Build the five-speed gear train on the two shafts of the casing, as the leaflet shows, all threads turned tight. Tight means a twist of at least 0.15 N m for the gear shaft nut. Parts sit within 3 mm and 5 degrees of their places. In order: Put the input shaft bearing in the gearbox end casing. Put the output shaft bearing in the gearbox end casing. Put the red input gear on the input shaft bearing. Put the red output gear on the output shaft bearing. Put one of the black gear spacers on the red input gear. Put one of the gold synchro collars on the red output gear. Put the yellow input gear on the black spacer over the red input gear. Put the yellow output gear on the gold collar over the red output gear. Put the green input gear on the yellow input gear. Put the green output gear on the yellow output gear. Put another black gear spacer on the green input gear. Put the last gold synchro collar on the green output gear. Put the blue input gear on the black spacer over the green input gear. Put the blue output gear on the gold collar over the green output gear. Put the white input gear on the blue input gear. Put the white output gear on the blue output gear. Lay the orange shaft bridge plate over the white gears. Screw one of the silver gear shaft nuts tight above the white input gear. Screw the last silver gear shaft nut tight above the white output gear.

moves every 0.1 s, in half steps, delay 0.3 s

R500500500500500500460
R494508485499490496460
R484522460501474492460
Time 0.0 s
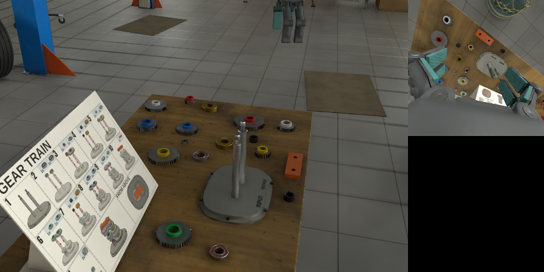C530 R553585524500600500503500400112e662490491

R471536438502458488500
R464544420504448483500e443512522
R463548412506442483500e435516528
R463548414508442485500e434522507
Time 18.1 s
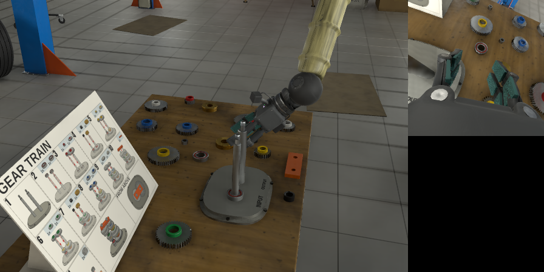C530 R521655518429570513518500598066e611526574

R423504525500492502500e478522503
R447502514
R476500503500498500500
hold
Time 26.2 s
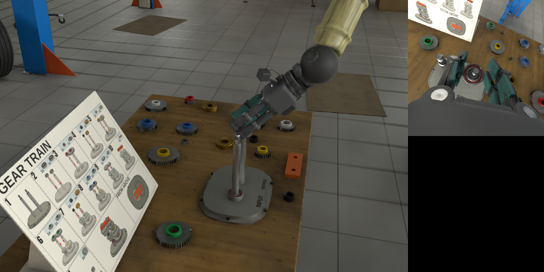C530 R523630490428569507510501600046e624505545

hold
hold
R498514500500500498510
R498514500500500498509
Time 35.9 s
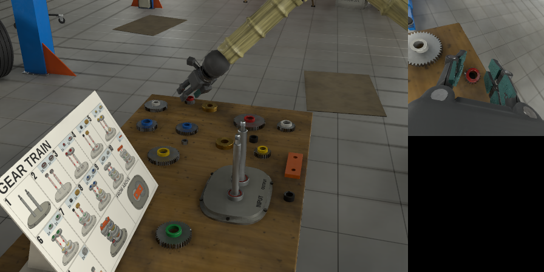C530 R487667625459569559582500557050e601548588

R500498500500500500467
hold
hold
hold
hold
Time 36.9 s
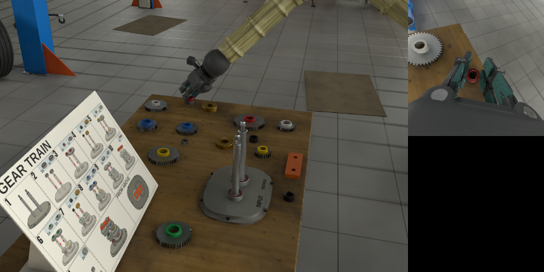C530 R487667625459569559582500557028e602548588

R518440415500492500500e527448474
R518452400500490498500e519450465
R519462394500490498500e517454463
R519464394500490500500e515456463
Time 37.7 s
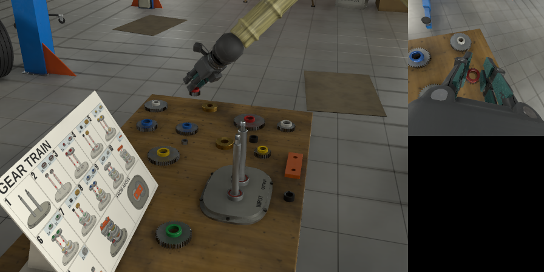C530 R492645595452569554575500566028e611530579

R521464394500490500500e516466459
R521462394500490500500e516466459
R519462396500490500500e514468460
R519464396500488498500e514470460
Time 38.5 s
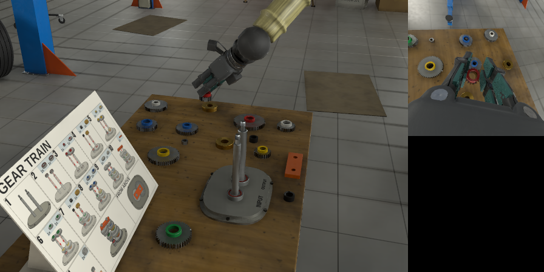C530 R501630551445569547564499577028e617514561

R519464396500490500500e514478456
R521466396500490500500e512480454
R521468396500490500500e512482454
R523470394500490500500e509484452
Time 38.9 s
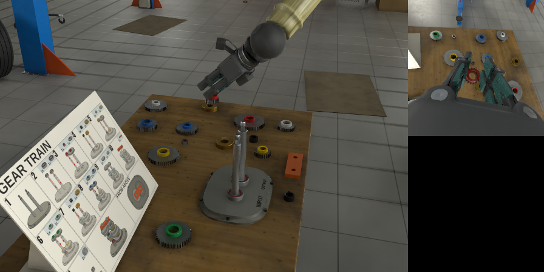C530 R505622528442569542558500581028e621509552

R523476392500490500500e507486450
R525482393498490500500e505488449
R527488393498490500500e505490449
R529496393500488498500e503494449
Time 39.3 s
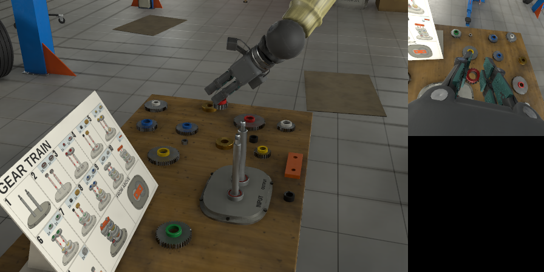C530 R510616505439569538552500585028e623505541

R528504403500488498500e499498452
R526512417500490500500e498500458
R520512445500492500500e498500472
R509506477
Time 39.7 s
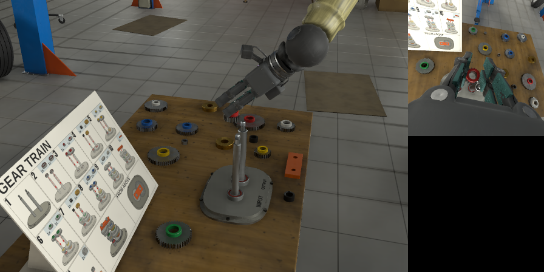C530 R515614482436570533545499589028e624502530

R501500496498498500500
hold
hold
R496516503
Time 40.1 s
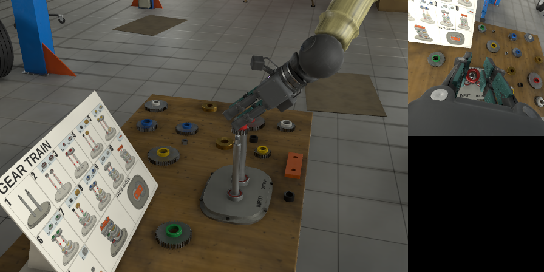C530 R519616473435570530542499591028e624502523

R493532507500502500500
R493538507
R498534500
R502530500e482512490
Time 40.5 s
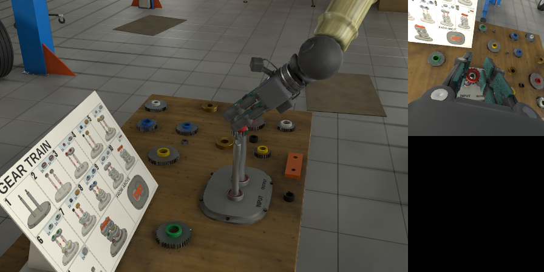C530 R518618473435570530541500591028e623503523

R502528500e483510494
R500518500
hold
hold
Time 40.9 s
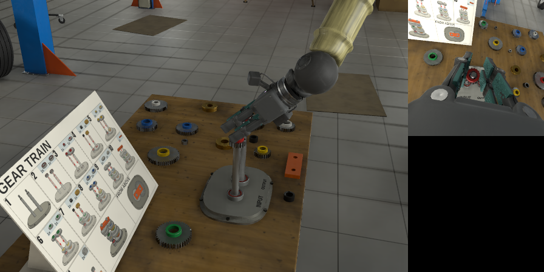C530 R518626474435569530542500591028e619505520

hold
hold
R500526500
R500554500e473520480
R500572500e464530475
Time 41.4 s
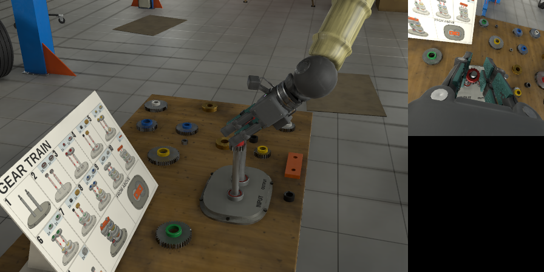C530 R518627474435570530542500591028e618506519

R500576500e462532473
R500576500e458536472
R500576500e458536474
R500572500e460538475
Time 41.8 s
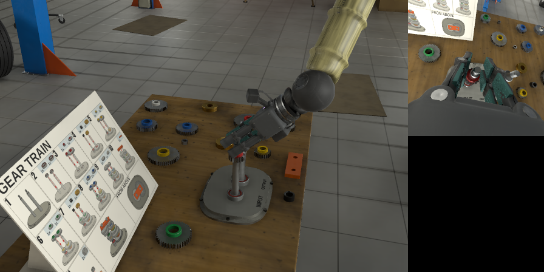C530 R518637474435570530542500591028e613510516

R502562500e465536481
R502546500e474528488
R500532500
R500514500
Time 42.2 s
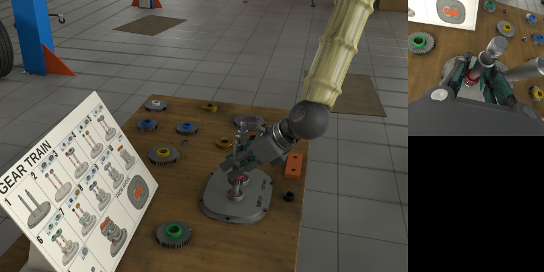C530 R518653474435569530542500591028e605517510

R502506500
hold
hold
R502506500500500498527
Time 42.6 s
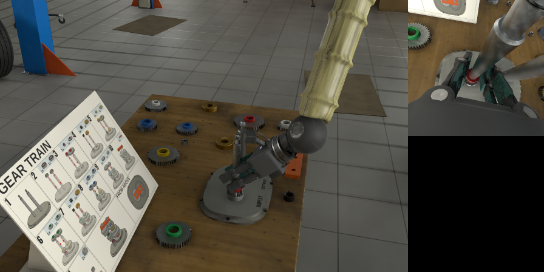C530 R518660474434569530542500591028e601521508

hold
hold
hold
R511486494
R532464485
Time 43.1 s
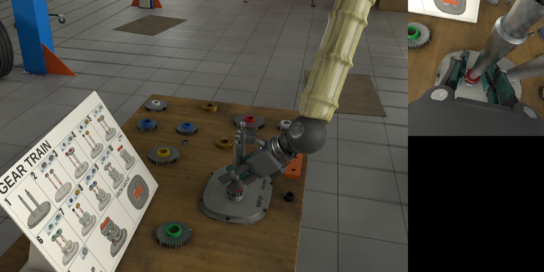C530 R518660474435570530542500591051e601521508

R556446480e548456499
R572434483e561446505
R580446509500502500500e561448517
R578472549500506500500e551458533
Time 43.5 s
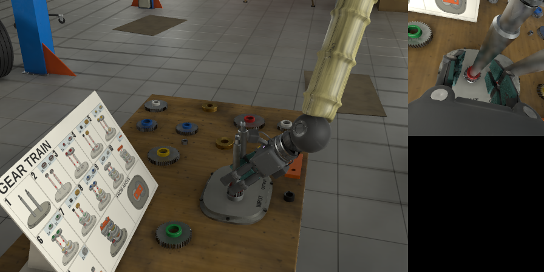C530 R521658472435570530542500591055e603519508

R564494582500506500500e535470547
R545504601500506500500e523480559
R530508609502506498500e516488566
R518510613502506498500e511494573
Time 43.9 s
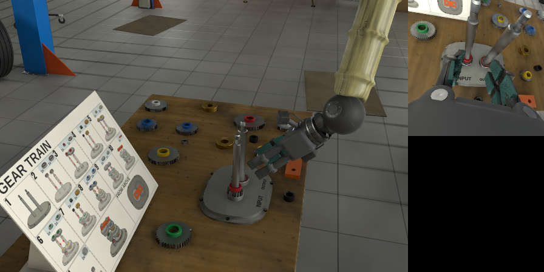C530 R537647475435569531543500590055e616508512

R508510612500506500500e507500578
R500512613e506504580
R496512612502504500500e508508580
R492512610502506500500e507510578
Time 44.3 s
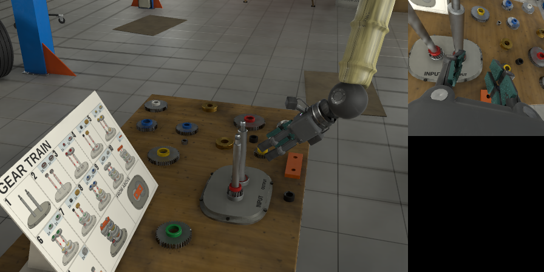C530 R544648497436570533546500589055e620505526

R490512613e509512579
R490512613500506500500e512512581
R492512612e513514579
R490512611502504500500e517516576
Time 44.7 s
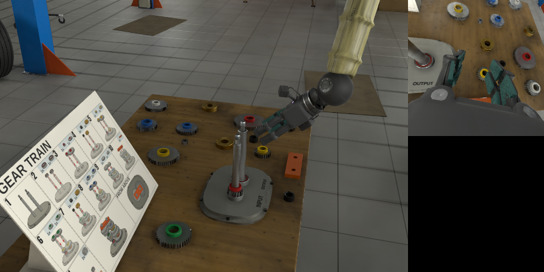C530 R544651521438570535549500587055e621506544

R490510611502506502500e519518574
R490512611e521520572
R492512610500504500500e522518570
R492510610502506500500e524520565
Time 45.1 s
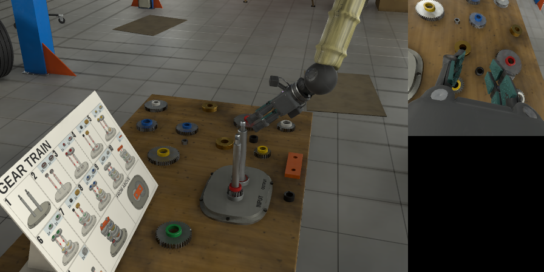C530 R542654546439570537552500586055e625509562

R493510602502506500500
R493508588
R494506557500502500500
R498500525
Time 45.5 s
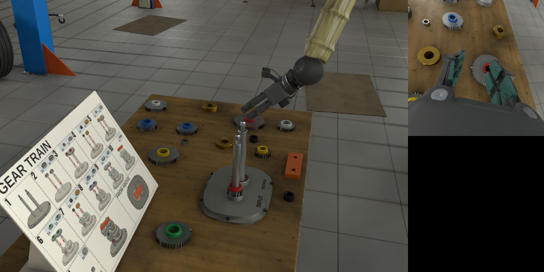C530 R540657570440570539555500584055e630514578

hold
hold
hold
hold
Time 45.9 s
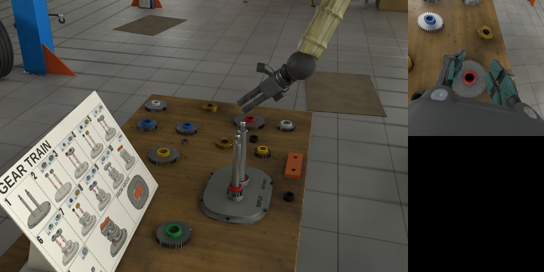C530 R539658583441570540556500583055e633516584

R499520496
R497538494
R497544496
R500538498
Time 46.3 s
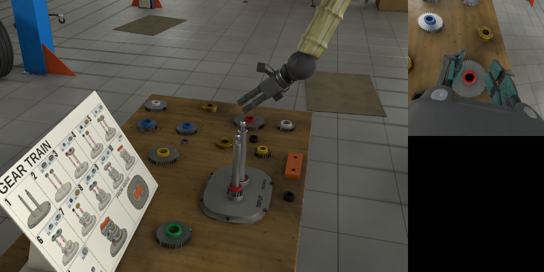C530 R539658583441570540556500583055e633516584

R502520498
hold
R500500500
hold
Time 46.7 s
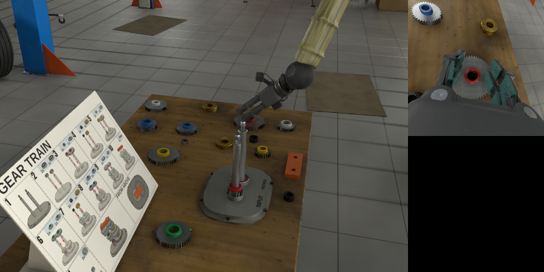C530 R538666582441570540556500583055e627522587

R500500500500500500469
hold
hold
hold
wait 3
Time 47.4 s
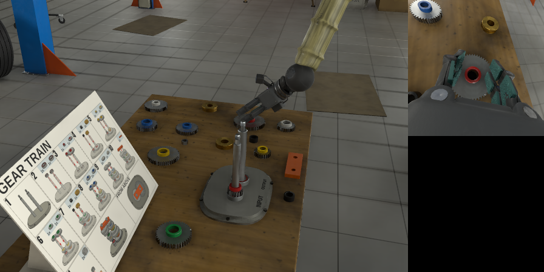C530 R538667582441570540556500583055e626523588

hold
hold
R500482498
R500452498
R497424478500498502500e539448464
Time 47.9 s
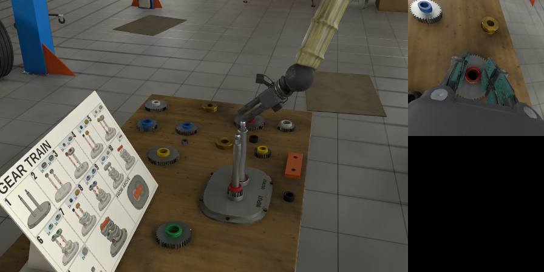C530 R538667582441570541556499583036e626523587

R495408450500494502500e541440446
R491416426502492502500e528442431
R488430417502490500500
R487438413500490500500
